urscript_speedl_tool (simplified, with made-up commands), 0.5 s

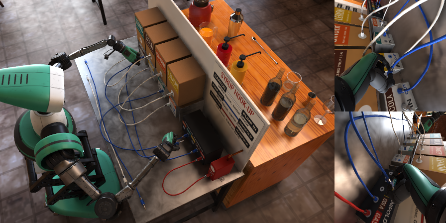R 49 1279 650, 68 70 21, -42 14 90, 2, tips 18 35 106, 18 60 109, 7 45 61, -10 44 55, -22 42 50. L -197 1286 1256, 45 80 40, -63 -3 77, 3, tips 17 -35 107, 18 -59 108, 7 -46 63, -10 -44 55, -23 -42 50. Base. Camera 2192, 0 83 56, 100 0 0

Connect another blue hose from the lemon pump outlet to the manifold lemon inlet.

right: speedl(in_tool([0.032, 0.019, 0.090, -0.05, 0.28, -0.06]), a=5)
right: rq_move(255)
right: set_thumb([0.000, -0.001, 0.002])
right: set_index([-0.001, 0.002, 0.000])
right: set_middle([0.000, 0.000, 0.002])
right: set_ring([0.000, -0.002, 0.002])
right: set_little([0.000, 0.000, 0.000])
left: speedl(in_tool([0.035, -0.105, 0.020, -0.03, -0.07, 0.52]), a=5)
left: rq_move(255)
left: set_thumb([0.002, 0.000, 0.000])
left: set_index([0.000, 0.000, 0.000])
left: set_middle([0.000, 0.000, 0.000])
left: set_ring([0.000, 0.000, 0.000])
left: set_little([0.000, 0.000, 0.000])
set_base([0.000, 0.000, 0.000])
